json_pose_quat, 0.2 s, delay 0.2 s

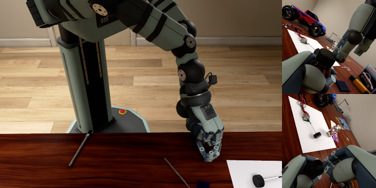R 647 -102 89, 1 -1 -100, 96 -29 1, 0, tips 12 40 99, 19 45 102, 5 43 100, -8 36 47. L 664 -121 43, 43 -90 -9, -90 -43 0, 0, tips 12 -32 100, 17 -38 101, 4 -35 99, -9 -38 99. Camera 844 -570 659, -54 54 -65, 71 70 -1
{"right": {"position": [0.647, -0.102, 0.089], "rotation": [0.006, 0.803, 0.596, 0.003], "gripper": 0.000, "thumb": [0.012, 0.040, 0.099], "index": [0.019, 0.045, 0.102], "middle": [0.005, 0.043, 0.100], "ring": [-0.008, 0.036, 0.047]}, "left": {"position": [0.664, -0.121, 0.043], "rotation": [0.359, 0.624, -0.394, 0.572], "gripper": 0.000, "thumb": [0.012, -0.032, 0.100], "index": [0.017, -0.038, 0.101], "middle": [0.004, -0.035, 0.099], "ring": [-0.009, -0.038, 0.099]}}

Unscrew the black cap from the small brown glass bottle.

{"right": {"position": [0.643, -0.095, 0.088], "rotation": [0.002, 0.798, 0.603, 0.004], "thumb": [0.020, 0.072, 0.074], "index": [0.015, 0.024, 0.092], "middle": [0.003, 0.023, 0.091], "ring": [-0.009, 0.037, 0.046]}, "left": {"position": [0.664, -0.127, 0.042], "rotation": [0.358, 0.626, -0.397, 0.569], "thumb": [0.016, -0.057, 0.088], "index": [0.015, -0.015, 0.084], "middle": [0.005, -0.033, 0.098], "ring": [-0.009, -0.037, 0.098]}}
